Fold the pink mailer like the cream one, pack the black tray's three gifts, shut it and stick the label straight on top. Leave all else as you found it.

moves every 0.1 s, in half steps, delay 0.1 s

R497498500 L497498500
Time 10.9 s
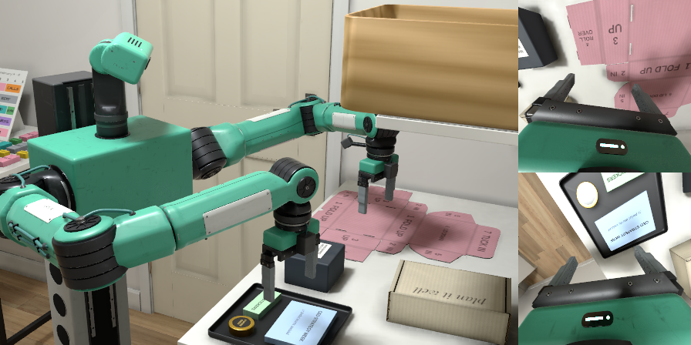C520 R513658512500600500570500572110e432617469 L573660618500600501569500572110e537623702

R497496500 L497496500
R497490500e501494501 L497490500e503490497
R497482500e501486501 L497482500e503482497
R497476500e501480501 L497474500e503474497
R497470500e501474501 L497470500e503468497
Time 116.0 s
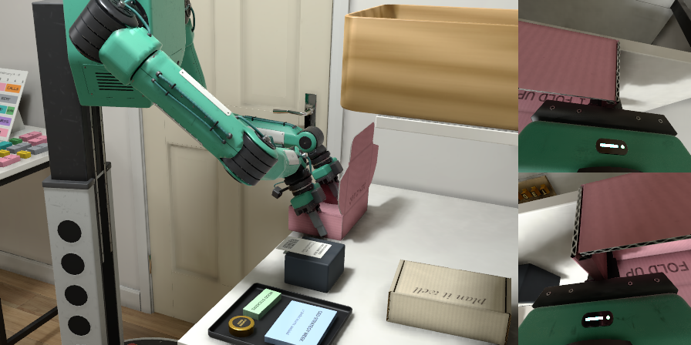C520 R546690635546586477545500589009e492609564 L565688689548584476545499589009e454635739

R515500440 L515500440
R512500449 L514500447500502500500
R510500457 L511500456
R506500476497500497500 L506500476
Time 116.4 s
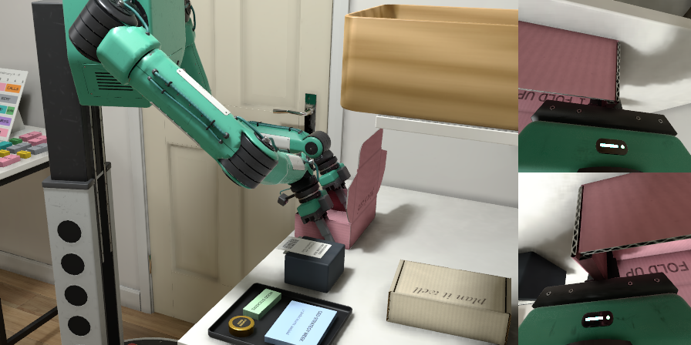C520 R549690622545586477545500589009e491607555 L569688677548584476546499589009e459637731

L500500492
hold
hold
R500488500498500496523 L499494499501500501523
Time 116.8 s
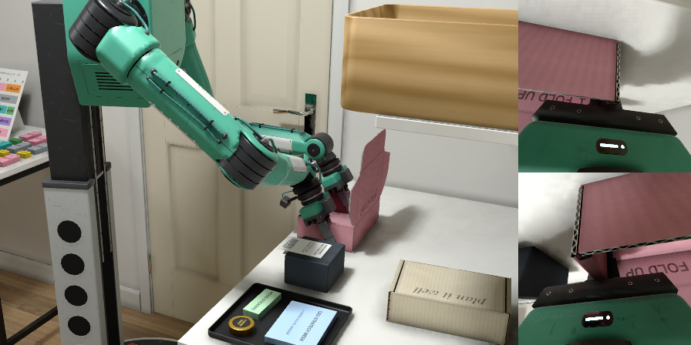C520 R550689620545586476546501589009e491607554 L570688675548584476546499589009e460637730

R499474499e508488494 L500482497500500503500
R496448502503500503500e514474483 L507454496503498508500
R492426503507500510500e516468474 L512428492508498512518
R489416500508500512500e515466470 L517412491508500515500
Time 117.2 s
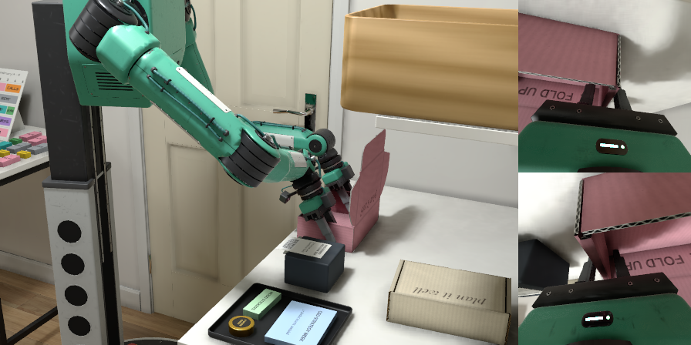C520 R549681621544587477546500589032e494602550 L571681675544587478545500589042e465635730

R484418496508498515538e513466468 L515412495509504517500
R477434487503488517500 L511428502509516514500
R471454478498476517500 L504452507507528510500
R466468469496470516500 L500462511504534507500
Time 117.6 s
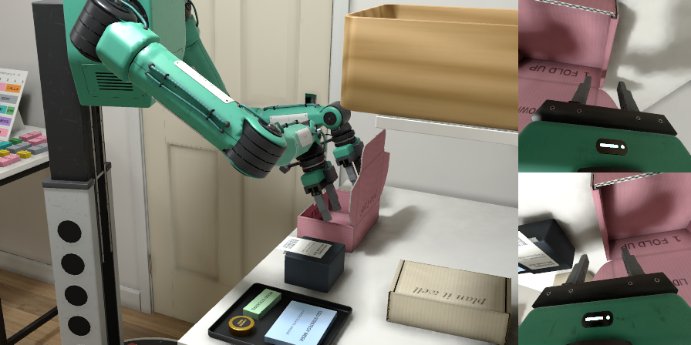C520 R546667620536592483542501591070e495597544 L574666674534592481550500587050e474631730

R463474463496470516500 L500462514504534507500
R463478457495468517500 L500464514506534508500
R464482453493468516540e491464451 L502466515507534507500
R468486446495468514500 L503466514506534505500
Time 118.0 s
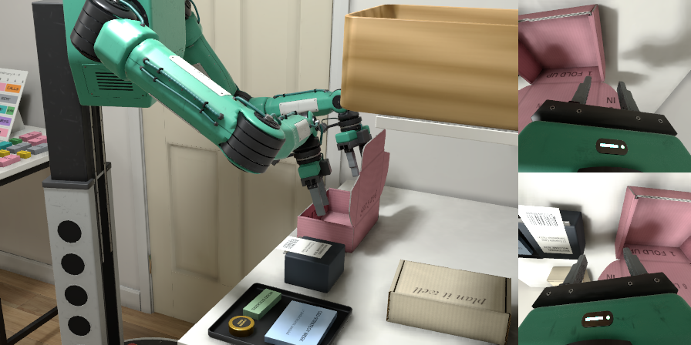C520 R539661612528595487519508598070e494591533 L574658677524594477571500571050e482625735

R471490440496466513500 L505466513504534507500
R476494431499466510500 L507470510506534508500
R479498423500466508500 L510472510504534507500
R483502419499464510500e461466436 L513476507499534504500
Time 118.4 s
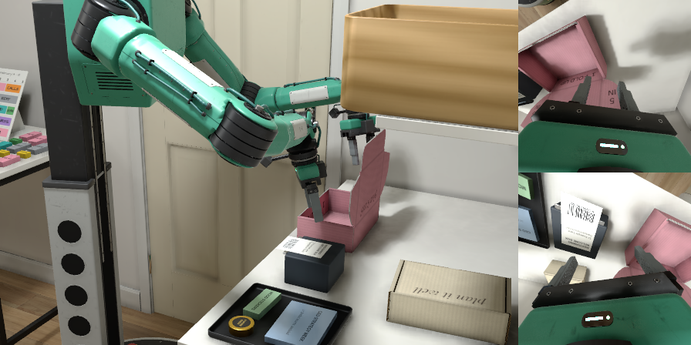C520 R533658597521597492489511599110e486582516 L576651680511597476588502547050e492617738

R483502419499464510500e461460439 L513480504492534500500
R483504419499466507500 L513482501487534499500
R484502420499466507500 L514482500486532500500
R483504419499464510500 L515486498486532500500
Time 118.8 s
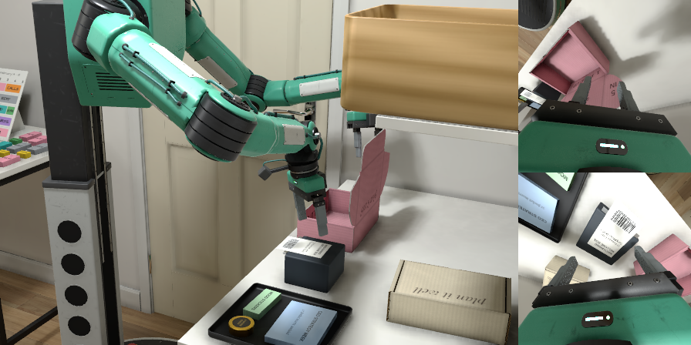C520 R529659579517598496462510592110e476574503 L579647681503595468597505522050e496613738

R484504417499464510500 L518486498484532499500
R484504417499464507500e459466462 L520488496484532499500
R483504419499464507500e459472467 L520488496487532499500
R484502417499464507500e459474470 L520488496487532499500
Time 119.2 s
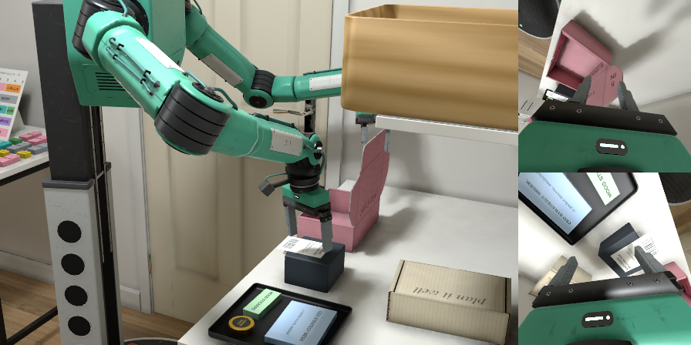C520 R526660560511599499438508578110e466567493 L584644680493590458600506497050e502608736

R483504419497464509500 L518488498486532500500
R485504423497466509500 L518490498486532500500
R486508427500466508500 L521490498487532499500
R487512438500466508500 L521490498487532499500
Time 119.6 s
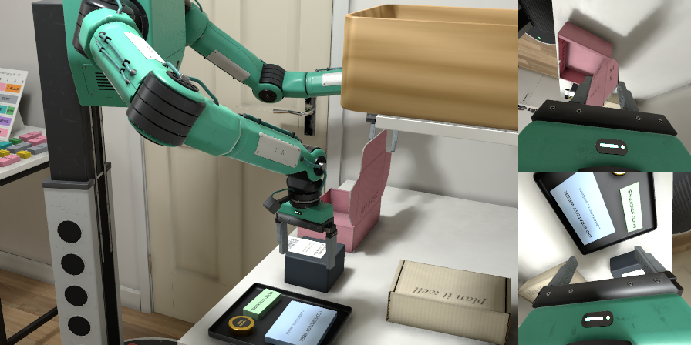C520 R524661545505600500421504561110e459563489 L588642679483586452597505474050e508604732

R487520447499468507500 L517488499487530499500
R490538455499480504500 L510492501491518497500
R493556466 L501496501497506500500
R494568483
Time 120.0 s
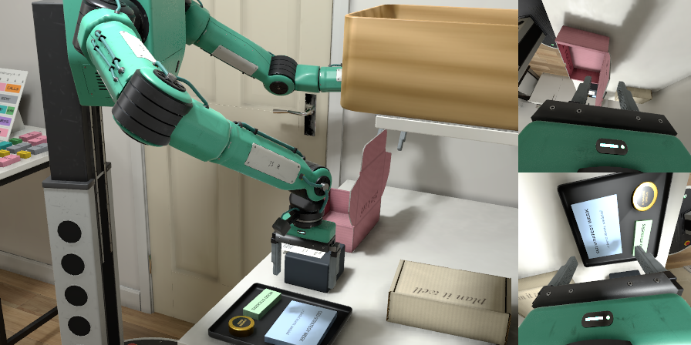C520 R521669531500600501409499542110e455565488 L592641679473582449589501455050e515596725

R496572496e526530519
R499546501
hold
hold
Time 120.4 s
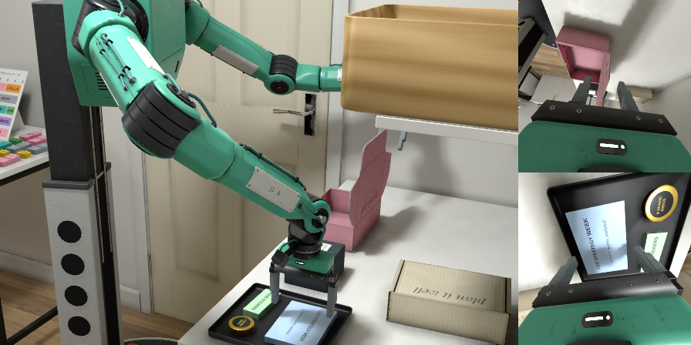C520 R521681529500600501409499542110e458569490 L593641679473582449589501455050e515596725

hold
hold
hold
R497496503 L496496502
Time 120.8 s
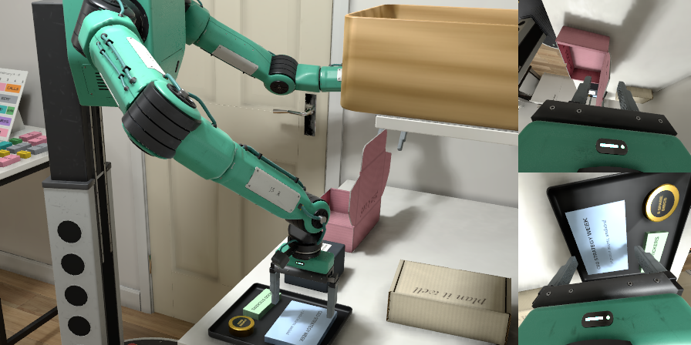C520 R521681529500600501410500543110e458569490 L592641679473582449589501455050e515596725

L494494503
L494496503
hold
hold
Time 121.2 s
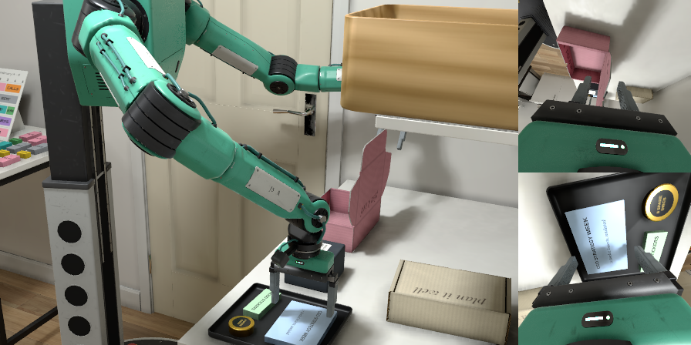C520 R521680530500600501409500543110e458569490 L592640679473582449589501455050e515597726

R498522493
R498544487
R498550490
R500542497
